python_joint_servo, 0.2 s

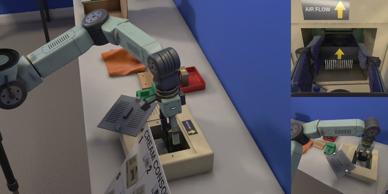R joints -20 109 84 93 74 91 104, 704 -266 875, 8 -4 -100, 2 -100 5, 59. Torso joints 541. Camera 436 -1158 1706, 17 78 -60, 97 -24 -4
arm.servo_j([-0.345, 1.905, 1.472, 1.618, 1.298, 1.584, 1.815])
arm.gripper.move(0.059)
torso.move(0.541)

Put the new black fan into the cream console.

arm.servo_j([-0.350, 1.899, 1.477, 1.629, 1.305, 1.575, 1.811])
arm.gripper.move(0.050)
